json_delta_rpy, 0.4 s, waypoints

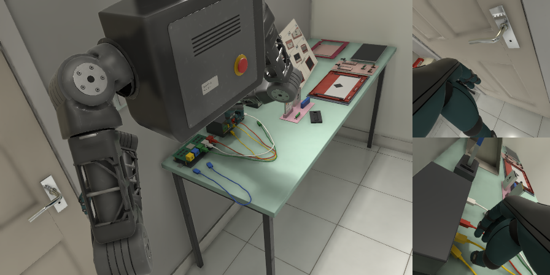R 336 -506 80, 5 -3 -100, -12 -99 2, 23, tips 14 28 124, 23 66 125, 6 66 125, -10 41 65. L 262 216 237, -1 0 -100, -58 -82 1, 96, tips 15 12 123, 21 -106 124, 4 -106 125, -13 -107 122. Base. Camera -534 493 949, 60 -56 -58, -74 -65 -14

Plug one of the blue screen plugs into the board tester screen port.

{"right": {"position": {"x": -32.5, "y": 140.3, "z": -0.2}, "rotation": {"roll": 0.4, "pitch": -1.1, "yaw": -8.7}, "thumb": {"thumb_x": 0.4, "thumb_y": 0.3, "thumb_z": 0.2}, "index": {"index_x": -0.5, "index_y": -0.1, "index_z": 0.3}, "middle": {"middle_x": 0.0, "middle_y": -0.1, "middle_z": 0.0}, "ring": {"ring_x": 0.0, "ring_y": -0.3, "ring_z": 0.8}}, "left": {"position": {"x": 0.0, "y": -0.2, "z": -0.1}}}
